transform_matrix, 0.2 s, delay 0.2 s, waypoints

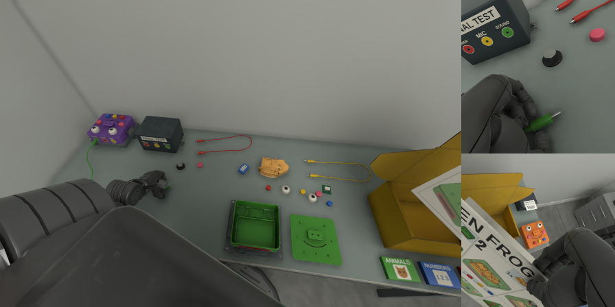R 317 -407 571, -19 12 -97, 84 -49 -23, 0, tips 15 41 124, 21 53 125, 4 52 124, -14 51 122, -27 51 108. L 224 433 -4, 12 -16 -98, -79 -61 0, 11, tips 18 -28 106, 18 -66 108, 6 -43 74, -10 -40 66, -21 -40 59. Base. Head 30 52. Camera 54 36 664, 53 31 -79, 50 -87 0
right matrix: 0.505 0.841 -0.194 0.317 0.863 -0.492 0.116 -0.407 0.002 -0.226 -0.974 0.571; gripper: 0.000; thumb: 0.015 0.041 0.124; index: 0.021 0.053 0.125; middle: 0.004 0.052 0.124; ring: -0.014 0.051 0.122; little: -0.027 0.051 0.108
left matrix: 0.600 -0.791 0.121 0.224 -0.775 -0.612 -0.160 0.433 0.200 0.002 -0.980 -0.004; gripper: 0.011; thumb: 0.018 -0.028 0.106; index: 0.018 -0.066 0.108; middle: 0.006 -0.043 0.074; ring: -0.010 -0.040 0.066; little: -0.021 -0.040 0.059
base: 0.000 0.000 0.000
head: 0.524 0.907

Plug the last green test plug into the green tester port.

right matrix: 0.499 0.843 -0.202 0.318 0.867 -0.485 0.116 -0.406 -0.001 -0.233 -0.973 0.572; thumb: 0.016 0.069 0.110; index: 0.020 0.034 0.116; middle: 0.005 0.041 0.118; ring: -0.013 0.047 0.121; little: -0.028 0.051 0.108
left matrix: 0.601 -0.790 0.120 0.223 -0.774 -0.613 -0.161 0.433 0.201 0.004 -0.980 -0.005; gripper: 0.003; thumb: 0.018 -0.033 0.106; index: 0.019 -0.058 0.108; ring: -0.010 -0.040 0.064; little: -0.021 -0.039 0.059
head: 0.525 0.907
